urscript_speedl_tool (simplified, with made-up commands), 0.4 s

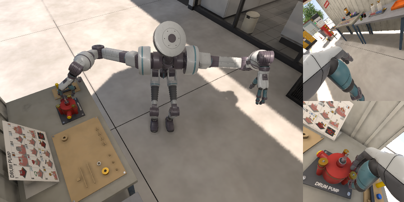R -662 1130 1048, -4 100 -1, -91 -4 -42, 35, tips 21 30 153, 33 85 155, 9 86 154. L 704 971 907, 0 100 0, -2 0 100, 119, tips 21 14 152, 30 -130 154, 6 -130 154. Base. Camera 1230, 0 75 66, 100 0 0

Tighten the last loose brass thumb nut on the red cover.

right: speedl(in_tool([-0.003, -0.001, -0.002, -0.01, 0.02, -0.71]), a=5)
right: rq_move(181)
right: set_thumb([0.000, 0.000, 0.000])
right: set_index([0.000, 0.000, 0.000])
right: set_middle([0.000, 0.000, 0.000])
left: speedl(in_tool([0.000, 0.000, 0.000, 0.00, 0.00, 0.00]), a=5)
left: rq_move(0)
left: set_thumb([0.000, 0.000, 0.000])
left: set_index([0.000, 0.000, 0.000])
left: set_middle([0.000, 0.000, 0.000])
set_base([0.000, 0.000, 0.000])
